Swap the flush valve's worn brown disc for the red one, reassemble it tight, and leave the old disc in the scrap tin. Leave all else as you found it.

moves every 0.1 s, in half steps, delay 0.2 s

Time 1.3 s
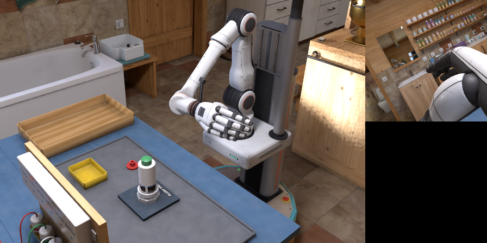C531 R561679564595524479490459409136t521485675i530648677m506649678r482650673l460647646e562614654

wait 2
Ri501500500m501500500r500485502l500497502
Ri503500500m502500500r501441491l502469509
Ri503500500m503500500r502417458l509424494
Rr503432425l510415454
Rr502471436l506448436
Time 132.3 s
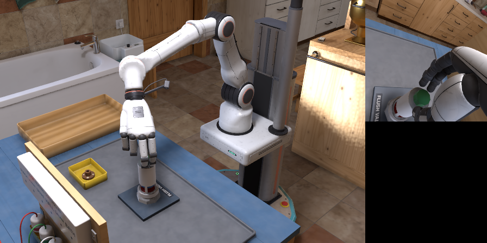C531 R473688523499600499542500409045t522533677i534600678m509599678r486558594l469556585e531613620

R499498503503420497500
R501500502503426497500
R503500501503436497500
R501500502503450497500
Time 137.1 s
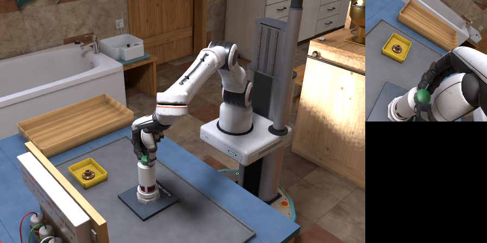C531 R474689522499600499460501592027t521542677i533591678m509591678r486561580l469559573e535631588

R501500504500520500500
R501500504500506500500
hold
Rt502514496i500494498m499491497r500501499
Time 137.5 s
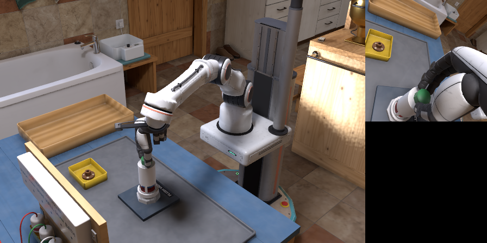C531 R473690522499600499475501597027t521542677i533591678m509591678r486561580l469559573e532637584

Rt501509498i500497499m499494498
R501498502500498500500t500503500i500499500m500498500r500500499
R501496502502494499500t500499500i499501500m501501500r500499500
R501496502502488499500t500499500i499501500m501501500
R499498503500480500500t500498500i500502500m500502500
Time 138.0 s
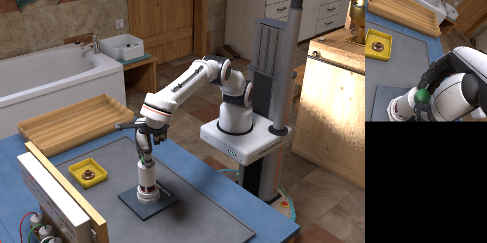C531 R473689522500600499474501597029t521541677i534591678m509592679r486561579l469559572e532637584

R499496504498466501500t500498500i500502500m500502500
R501496504498456501500t500494500i500505500m500506499r500500502l500499502
R503496501498450501500t500493499i500505500m500506499r500499505
R501496502500444500500t500496499l501497507
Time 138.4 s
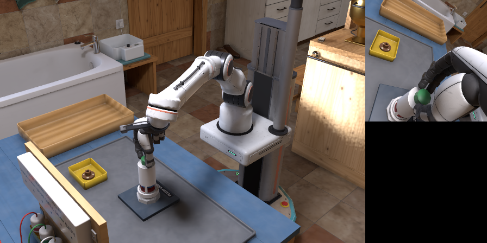C531 R473689522500600500456500590034t522539677i533594678m509594679r486560580l469559572e536629590

R501496502500434500500t500499500r500498509l501499504
R501496504498426501500i500501500r500499506l502497505
R502496506496420501500r500501505l501498504
R502496506498416501500r500500503l501498504
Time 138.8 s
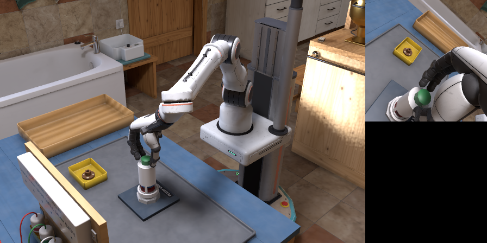C531 R473690522501600501421500561044t521533676i533599678m509600678r486558588l469557578e543617602

R501496504498412501500r500500503
R501496504496406501500l500501502
R502494506496406501500r500499502
R500494506496418501500l500501501
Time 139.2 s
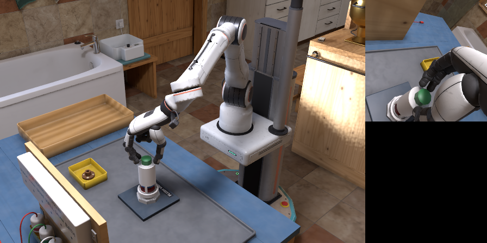C531 R474690522501600501400501493044t521534677i533599678m509600678r486558593l470554583e550607621

R498496507496438501500
R498496507498446501500
R499496504498448501500
R497496503497450499500
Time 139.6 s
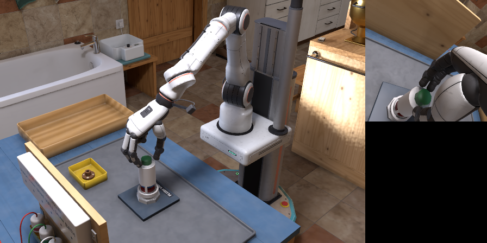C531 R474689523501600501417501444044t521534677i533599678m509600678r486557594l470555584e552604630

R497498505497450499500
R497498505497452499500
R497498505498452501500
R497498503498452501500
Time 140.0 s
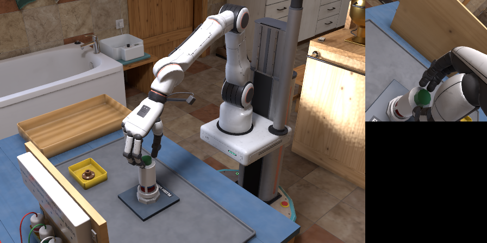C531 R474689523501600501444501417044t521534677i533599678m509600678r486557594l470555584e550604632

R499498503499450498500
R499498503499446498500
R499498503497444499500
R499498503499442498500
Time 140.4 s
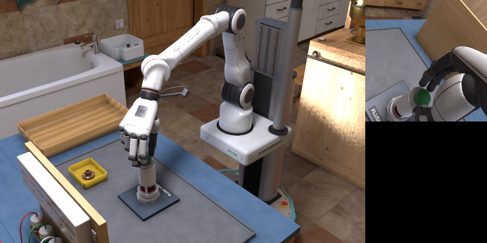C531 R474689523500600500478500402044t521534677i533599678m509600678r486557594l470555584e545605629

R499498503499434498500
R499498503499426496500
R499500504501422496500
R499500503501418497500
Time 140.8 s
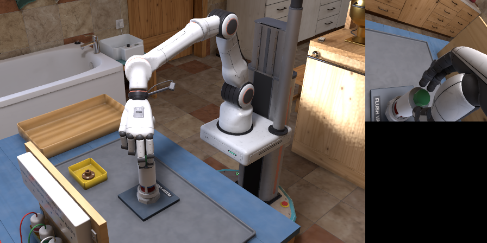C531 R473689522499600499519500402044t521534677i533599678m509600678r486557594l470555584e535610623

R499500503501416497500
R499500503503418497500
R499500503503426497500
R501500502503434497500
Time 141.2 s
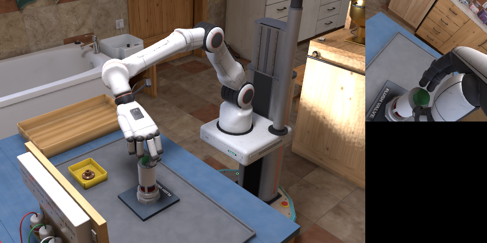C531 R473689523499600499577500437044t521534677i533599678m509600678r486557594l470555584e521622610

R503500501503450497500
R503500501504466499500
hold
R501500502
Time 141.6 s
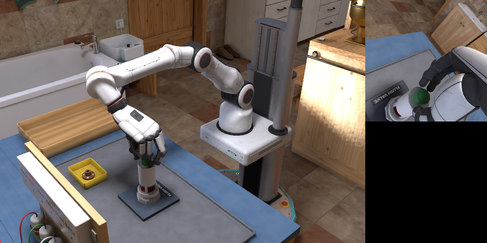C531 R473689522500600499595500468044t521534677i533599678m509600678r486557594l470555584e513635600

R501500504501500497500
hold
hold
R501498502500502500500t500504500i500497500m500496500
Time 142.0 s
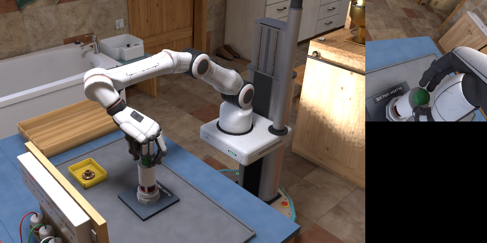C531 R473689522500600499596499472044t521534677i533599678m509600678r486557594l470555584e512636599

R501498502500506500500t500510500i500491500m500490500
R501498502500508500500t500512500i500489500m500488500
R501498502500510500500t500501500i500499500m500499500
R501498504500518500500t500505498i500500499m499499498r500500498l501500499
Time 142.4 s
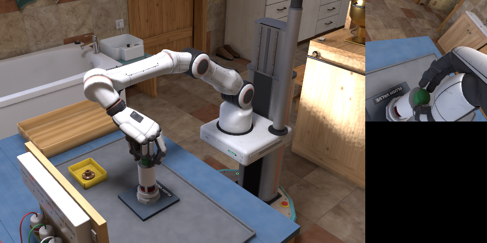C531 R473689522501600500595499470032t521540677i534593678m509593678r486557594l470555584e513635600

R501498504500530500500t501512496i499497498m499496497r500500496l501501497
R501496504498548501500t502517495i499493498m499493497r500500496l501501496
R501496504498566501500m500493498r500500496l501501496
R503494503498578501500m500493498r500500496l501501497
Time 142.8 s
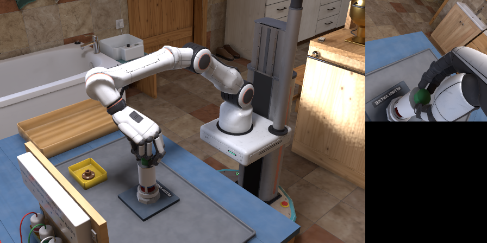C531 R473689523501600501589500453028t521542676i533592677m509592677r486557591l470556582e516628605

R503494501497584503500i499493499r500500496l500501497
R503496503497582503500r499501496l500500497
R503494503497582503500r499501496l500501497
R503494501497580503500
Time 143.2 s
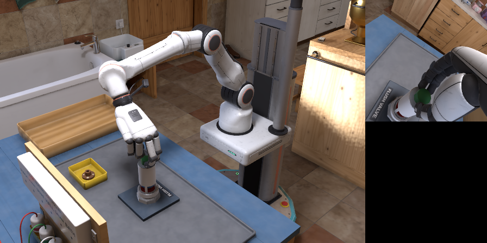C531 R473689523502600501542500409028t521542676i533591678m509591677r486557586l470557577e529614618

R503496501497572503500i499494498r500501496l500501497
R503494501497562503500
R503496501499554504500r500501497l500501498
R503496501499554504500r500502498
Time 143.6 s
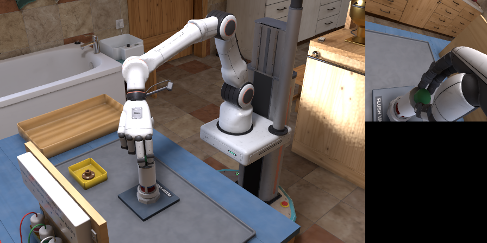C531 R473690523502600500494500400028t521542676i533591678m509591677r486558582l469558574e542607628

R503496501499554504500
R503496501499550503500
R503496501501546502500t501515496r499502499
R503496501501546502500
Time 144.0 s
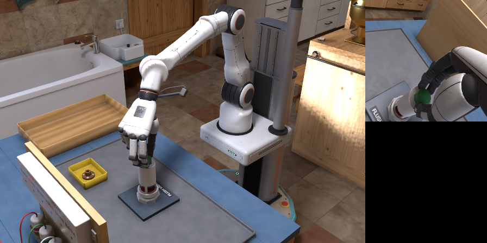C531 R474690523501600500456500410028t521542676i533591677m509591677r486560580l469559573e549604632

R502496499501548502500
R500496500501550502500
R500496500503552501500
R500496500503554501500
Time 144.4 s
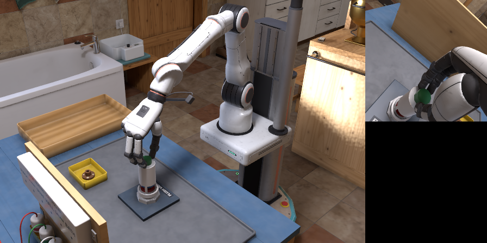C531 R474690523502600499427501431027t520542676i533591677m509592677r485561579l469559572e552604632

R500496500501556502500
R500496500501570504500
R500496500503586501500
R500494500503592501500
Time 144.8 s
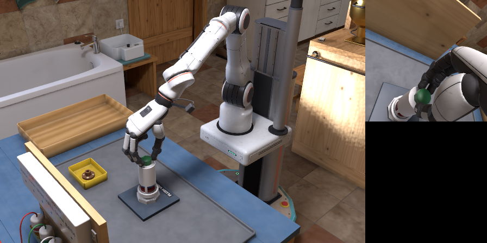C531 R474690523501600498406501467028t520542676i534591677m509592677r485561579l469559572e551605626

R498496501503590501500
R498496501503590501500
R498496501502586499500
R498496501504580499500
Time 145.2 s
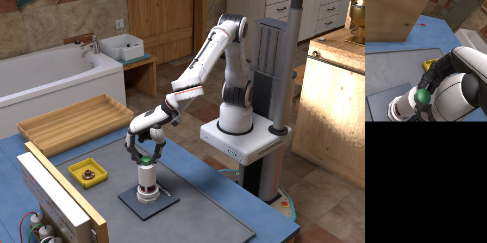C531 R474690523500600498406501533028t520542676i534591677m509592677r485561579l469559572e546612609

R498496501504576499500
R499496503502566499500
R499496503500556500500t504515496
R499496503499552498500
